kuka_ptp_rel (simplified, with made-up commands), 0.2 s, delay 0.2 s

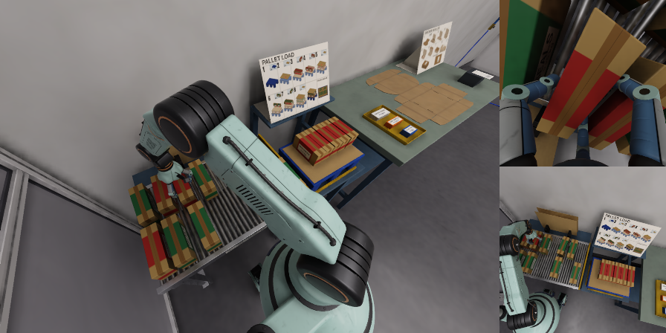R joints -25 48 85 -3 42 -62, 516 246 70, 0 0 -100, 1 100 0, 77, tips 0 -47 146, 39 23 146, -40 24 146. Torso joints 306. Base. Head -31 55. Camera 32 172 748, 49 -30 -82, -52 -85 0

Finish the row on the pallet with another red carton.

PTP_REL {A1 0.00, A2 -0.05, A3 0.10, A4 0.07, A5 -0.18, A6 -0.48}
GRIP(3.6)
SET_thumb({thumb_x 0.0, thumb_y 19.2, thumb_z -8.0})
SET_index({index_x -21.4, index_y -12.5, index_z -13.2})
SET_middle({middle_x 21.7, middle_y -13.5, middle_z -13.1})
